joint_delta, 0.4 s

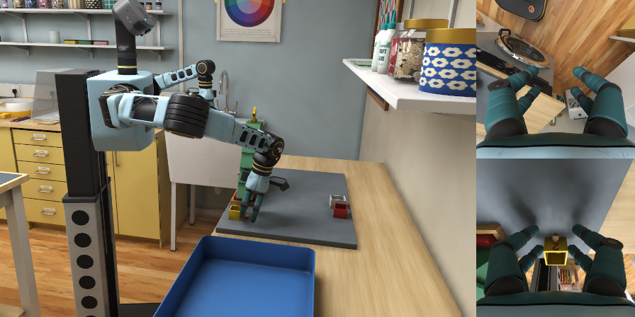R joints 99 50 -119 97 105 -74 147, 442 -240 919, -21 6 -98, -27 -96 0, 48, tips 18 -32 131, 19 32 131, -19 27 131, -19 -28 131. L joints 122 105 -103 131 96 -109 -45, 303 399 1081, -1 0 -100, -30 95 0, 50, tips 19 33 131, 19 -33 131, -19 -33 131, -19 33 131. Torso joints 742. Base. Camera 313 -1292 1417, 8 95 -30, 100 -8 2

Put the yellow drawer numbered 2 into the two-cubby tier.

R505502502502502495501500t500500500i500500501m500485499r500516499 L500500500500500500500499t500500500i500500500m500500500r500500500 B500500500
